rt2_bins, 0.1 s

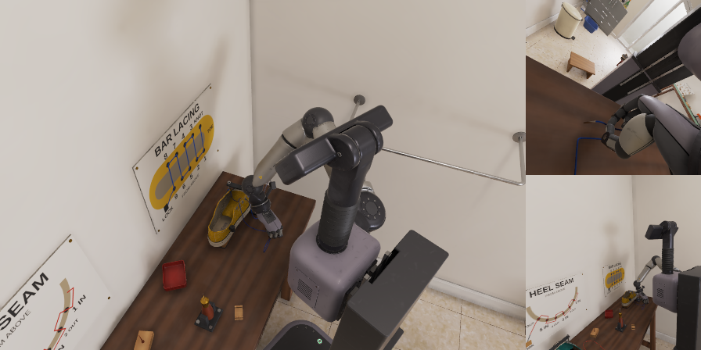R 320 -111 37, 0 0 -100, -99 12 0, 0, tips 15 33 91, 17 40 91, 6 38 52, -9 36 47. Base. Camera -161 426 1098, 48 -49 -73, -71 -71 0

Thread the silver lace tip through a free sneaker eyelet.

0 128 132 124 128 128 128 255 128 128 128 128 128 128 128 128 128 128 128 128 128 128 128
